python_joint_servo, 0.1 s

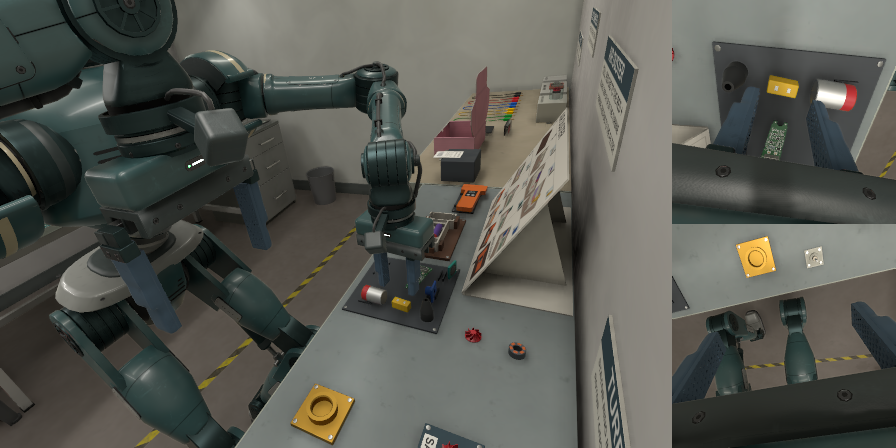R joints 108 45 -88 115 -72 98 -109, 385 -160 267, 0 0 -100, 0 -100 0, 110. L joints 84 32 -97 100 83 -81 -29, 446 106 62, 0 0 -100, -99 13 0, 43. Torso joints 258. Base. Camera 633 -327 445, -49 73 -48, 87 47 -16
right.servo_j([1.893, 0.787, -1.534, 2.001, -1.252, 1.712, -1.900])
right.gripper.move(0.110)
left.servo_j([1.462, 0.552, -1.690, 1.740, 1.452, -1.416, -0.501])
left.gripper.move(0.043)
torso.move(0.258)
base.move(0.000, 0.000, 0.000)

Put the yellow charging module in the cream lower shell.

left.servo_j([1.452, 0.552, -1.695, 1.735, 1.443, -1.407, -0.505])
left.gripper.move(0.040)
